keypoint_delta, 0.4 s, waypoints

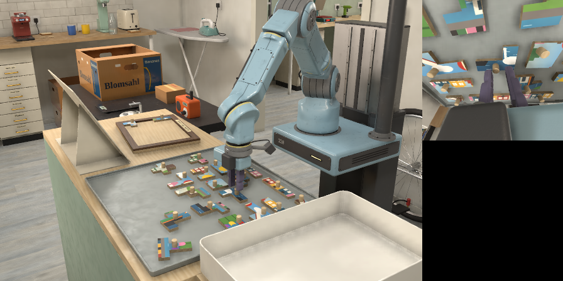R 58 514 1015, 0 100 0, -61 -1 79, 21. Base. Camera 1417, -1 36 93, 100 2 0

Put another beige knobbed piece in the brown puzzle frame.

R500514501500500499500501499 B500500500
